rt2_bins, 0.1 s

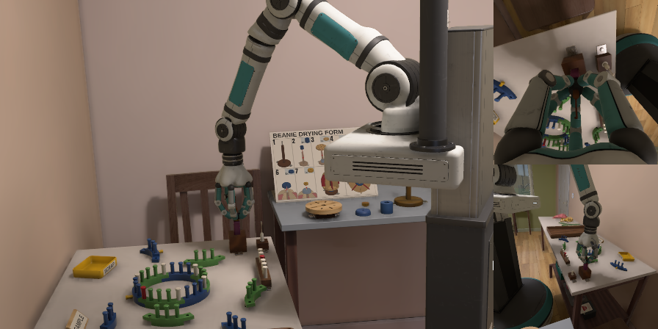R 555 -82 798, 0 0 -100, -81 59 0, 20, tips 0 -19 146, 18 -6 146, 10 15 146, -10 14 145, -17 -5 146. Base. Camera -321 1466 1339, 46 -86 -22, -88 -46 -5

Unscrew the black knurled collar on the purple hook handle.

0 128 128 129 128 128 140 221 128 128 128 129 128 129 128 129 129 128 130 128 126 128 128 128 128 128
